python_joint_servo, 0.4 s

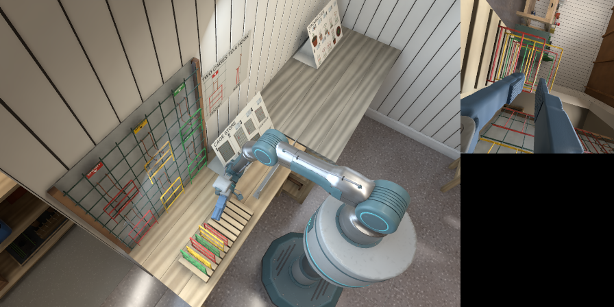R joints 3 93 70 -107 -89 108, 525 210 168, -22 97 -10, 1 10 99, 24. Torso joints 419. Base. Camera 254 536 1467, 27 -42 -87, -82 -57 2
arm.servo_j([0.055, 1.631, 1.219, -1.869, -1.556, 1.878])
arm.gripper.move(0.024)
torso.move(0.419)
base.move(0.000, 0.000, 0.000)

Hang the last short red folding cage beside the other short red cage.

arm.servo_j([0.034, 1.635, 1.209, -1.851, -1.553, 1.887])
